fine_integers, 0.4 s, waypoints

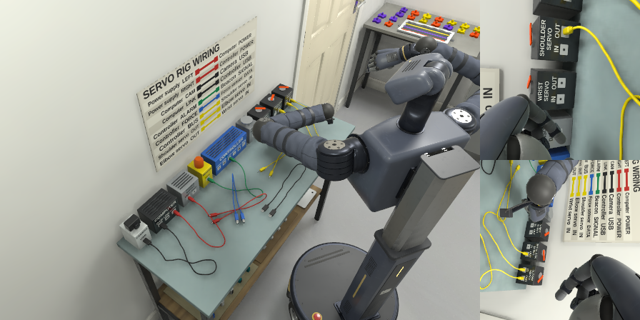R 508 -219 341, 67 -4 -74, 6 100 0, 17, tips 15 25 124, 15 69 125, 6 43 74, -10 40 66, -22 39 60. L 529 152 81, -6 65 -76, -99 -12 -2, 9, tips 15 -30 124, 15 -64 125, 6 -43 74, -10 -40 66, -22 -39 59. Base. Camera -531 742 1172, 64 -23 -73, -33 -94 0
50796,-21908,34098,684,24090,-283,1667,1490,2453,12425,1532,6891,12549,608,4349,7436,-1008,4003,6583,-2169,3908,5952,52928,15154,8145,-19214,17013,7023,886,1528,-2960,12431,1515,-6372,12549,628,-4319,7439,-988,-4008,6569,-2153,-3945,5921,0,0,0

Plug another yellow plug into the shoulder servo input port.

50804,-21944,34128,685,24088,-279,1643,1501,2457,12426,1538,6845,12561,602,4357,7454,-1009,4002,6576,-2144,3919,5950,44025,22693,8190,-23165,12801,8879,828,1549,-3004,12461,1498,-6305,12520,621,-4328,7457,-994,-4016,6523,-2149,-3879,5941,0,0,0
